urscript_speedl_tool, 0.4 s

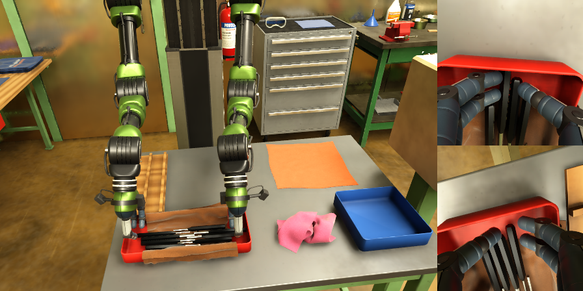R -256 672 628, 1 100 8, 6 -8 99, 19, tips 0 -19 145, 12 17 147, -12 18 147. L 25 685 633, 0 100 1, 6 1 -100, 17, tips 0 17 144, 12 -17 145, -12 -18 146. Base. Camera 1560, -2 54 84, 100 4 0

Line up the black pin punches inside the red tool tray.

speedl(in_tool([0.000, 0.000, 0.000, 0.00, 0.00, 0.00]), a=5) # right
rq_move(215) # right
set_thumb([0.000, 0.000, 0.000]) # right
set_index([0.000, 0.000, 0.000]) # right
set_middle([0.000, 0.000, 0.000]) # right
speedl(in_tool([0.001, 0.001, -0.002, -0.01, 0.00, -0.01]), a=5) # left
rq_move(193) # left
set_thumb([0.000, 0.023, 0.007]) # left
set_index([0.000, -0.019, 0.007]) # left
set_middle([0.000, -0.017, 0.003]) # left
set_base([0.000, 0.000, 0.000])
